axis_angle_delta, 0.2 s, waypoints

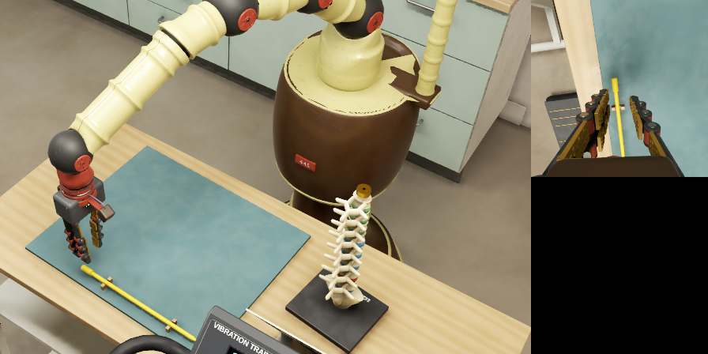R 801 -174 108, -2 0 -100, -100 6 2, 32. Base. Camera 1500 678 1417, -60 -37 -72, -57 82 5

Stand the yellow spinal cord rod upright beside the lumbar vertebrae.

position: 1.1 -1.8 -3.9; rotation: -0.05 -0.14 0.99 2.5
base: 0.1 0.0 0.0
